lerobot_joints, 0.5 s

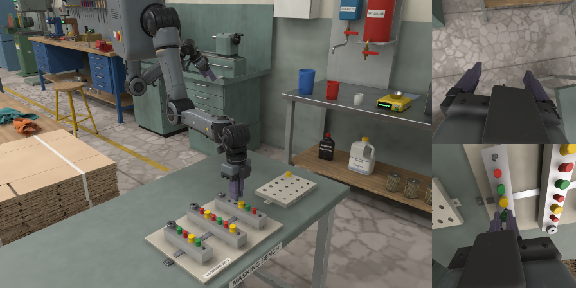R joints 1 13 81 85 7 -98 -17, 99 -709 904, 0 0 -100, -95 -32 0, 14. L joints -9 -5 4 135 -45 -92 38, 430 202 1084, 56 0 -83, 0 -100 0, 94. Torso joints 577. Base. Camera -405 -1616 1526, 40 83 -39, 90 -44 -2
{"right_j1.pos": 1.3, "right_j2.pos": 12.7, "right_j3.pos": 80.9, "right_j4.pos": 84.8, "right_j5.pos": 7.5, "right_j6.pos": -97.5, "right_j7.pos": -17.2, "right_grip.pos": 15, "left_j1.pos": -9.3, "left_j2.pos": -5.4, "left_j3.pos": 4.2, "left_j4.pos": 135.2, "left_j5.pos": -45.0, "left_j6.pos": -91.7, "left_j7.pos": 38.4, "left_grip.pos": 100, "t1.pos": 577.2, "forward.pos": 0.0, "left.pos": 0.0, "turn_left.pos": 0.0}

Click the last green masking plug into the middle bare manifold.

{"right_j1.pos": 1.1, "right_j2.pos": 12.8, "right_j3.pos": 81.3, "right_j4.pos": 83.7, "right_j5.pos": 7.3, "right_j6.pos": -96.6, "right_j7.pos": -17.5, "right_grip.pos": 0, "left_j1.pos": -9.3, "left_j2.pos": -5.3, "left_j3.pos": 4.1, "left_j4.pos": 135.2, "left_j5.pos": -45.0, "left_j6.pos": -91.8, "left_j7.pos": 38.5, "left_grip.pos": 100, "t1.pos": 577.2, "forward.pos": -0.1, "left.pos": 0.0, "turn_left.pos": 0.0}
